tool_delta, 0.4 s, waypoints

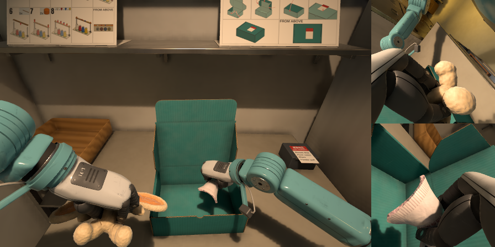R 81 462 388, -2 93 37, -84 -21 49, 7, tips 16 23 124, 20 43 123, 4 47 125. L -123 312 184, -1 99 17, -100 0 -4, 12, tips 15 -23 124, 22 -49 125, 3 -50 126. Base. Head 0 32. Camera 615, 0 52 85, 100 0 0

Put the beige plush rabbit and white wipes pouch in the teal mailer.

R513494581499499500493t501509498i500497499m500497498 L500500500500500500489t501485497i499508497m501506497 B500500500 E499500
